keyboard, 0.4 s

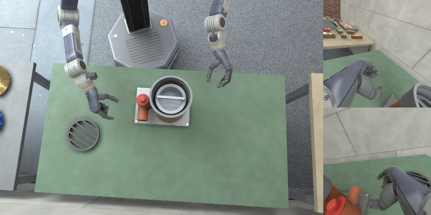R -226 1158 220, 73 67 -16, -22 1 -97, 43, tips 15 7 124, 15 87 126, 7 43 72, -10 40 62, -21 39 57. L 213 1088 324, -41 57 -71, -87 0 50, 34, tips 15 -22 124, 21 -71 125, 4 -71 126, -13 -72 122, -28 -74 109. Base. Camera 1308, -1 98 19, 100 1 0

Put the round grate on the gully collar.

R> a76 f39 s43 i3 e9 j7 thumb -1 0 0 ring 0 0 2 little 0 0 1
